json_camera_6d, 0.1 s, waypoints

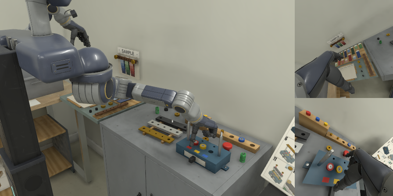R 231 174 1016, 5 92 39, 88 -22 41, 72, tips 15 -12 123, 15 106 124, 6 44 74, -10 40 66, -21 39 60. L -346 -265 1256, 2 92 39, -54 34 -77, 96, tips 15 12 123, 21 -106 124, 4 -106 125, -13 -107 122, -28 -104 102. Base. Camera 1555, -2 -92 -40
{"right": {"position": [0.231, 0.174, 1.016], "rotation": [-0.465, -0.329, 0.822, 0.884, -0.220, 0.412], "gripper": 0.072, "thumb": [0.015, -0.012, 0.123], "index": [0.015, 0.106, 0.124], "middle": [0.006, 0.044, 0.074], "ring": [-0.010, 0.040, 0.066], "little": [-0.021, 0.039, 0.060]}, "left": {"position": [-0.346, -0.265, 1.256], "rotation": [0.838, 0.196, -0.509, -0.545, 0.342, -0.766], "gripper": 0.096, "thumb": [0.015, 0.012, 0.123], "index": [0.021, -0.106, 0.124], "middle": [0.004, -0.106, 0.125], "ring": [-0.013, -0.107, 0.122], "little": [-0.028, -0.104, 0.102]}, "base": [0.000, 0.000, 0.000]}

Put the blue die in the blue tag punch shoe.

{"right": {"position": [0.235, 0.171, 1.017], "rotation": [-0.464, -0.329, 0.822, 0.884, -0.220, 0.412], "gripper": 0.070, "thumb": [0.015, -0.006, 0.123], "index": [0.015, 0.102, 0.125], "middle": [0.007, 0.043, 0.075], "ring": [-0.010, 0.040, 0.065], "little": [-0.022, 0.039, 0.059]}, "left": {"position": [-0.346, -0.265, 1.255], "rotation": [0.833, 0.200, -0.516, -0.553, 0.341, -0.760], "gripper": 0.096, "thumb": [0.015, 0.012, 0.123], "index": [0.021, -0.106, 0.124], "middle": [0.004, -0.106, 0.125], "ring": [-0.013, -0.107, 0.122], "little": [-0.028, -0.104, 0.102]}, "base": [0.000, 0.000, 0.000]}
